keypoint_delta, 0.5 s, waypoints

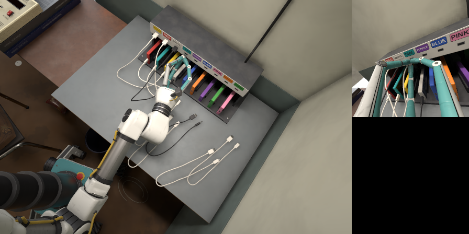R 80 692 446, 33 7 94, 51 83 -23, 4, tips 0 -6 199, 7 2 199, -9 8 200. Base. Camera 841, 8 95 31, 100 -8 0

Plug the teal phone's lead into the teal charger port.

R500500500502504499497496501t500507497i491497497m509491496 B500500500
